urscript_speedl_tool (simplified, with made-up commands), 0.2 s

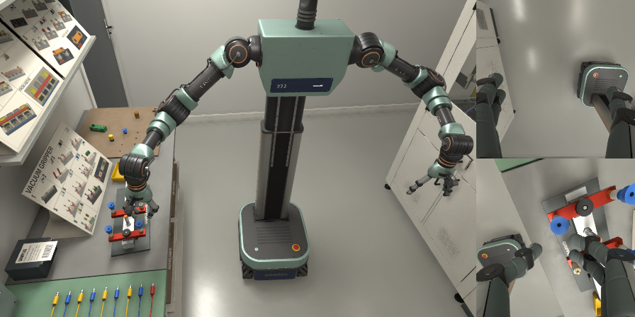R -333 894 706, -9 100 1, -99 -9 12, 34, tips 0 -26 146, 12 25 147, -12 25 147. L 756 908 838, 0 100 0, -100 0 -5, 126, tips 0 75 145, 12 -74 147, -12 -74 147. Base. Camera 1046, 1 66 75, 100 -1 0

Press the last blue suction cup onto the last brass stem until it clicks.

right: speedl(in_tool([-0.044, -0.008, -0.001, 0.02, -0.03, 0.03]), a=5)
right: rq_move(186)
right: set_thumb([0.000, 0.000, 0.000])
right: set_index([0.000, 0.000, 0.000])
right: set_middle([0.000, 0.000, 0.000])
left: speedl(in_tool([-0.004, 0.001, -0.002, 0.00, 0.00, 0.00]), a=5)
left: rq_move(0)
left: set_thumb([0.000, 0.000, 0.000])
left: set_index([0.000, 0.000, 0.000])
left: set_middle([0.000, 0.000, 0.000])
set_base([0.000, 0.000, 0.00])
